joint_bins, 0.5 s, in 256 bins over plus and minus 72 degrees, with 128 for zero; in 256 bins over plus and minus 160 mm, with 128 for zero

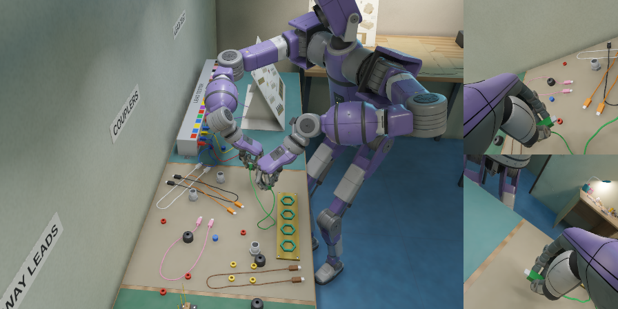R joints 108 18 -96 72 122 -79 -94, 464 5 82, 0 0 -100, -78 63 0, 8, tips 15 35 124, 24 59 125, 6 58 125, -10 42 57. L joints 137 58 -118 113 65 -48 54, 545 199 177, 2 -1 -100, -97 23 -2, 8, tips 15 -35 124, 23 -58 125, 6 -58 125, -10 -43 55. Torso joints 423. Base. Camera 1130 881 966, -44 -66 -60, -83 56 -1

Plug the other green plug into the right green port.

145 136 130 142 128 155 188 0 128 128 128 128 128 128 128 128 128 128 128 128 143 128 134 142 131 84 175 0 128 128 128 128 128 128 128 128 128 128 128 128 127 128 128 128
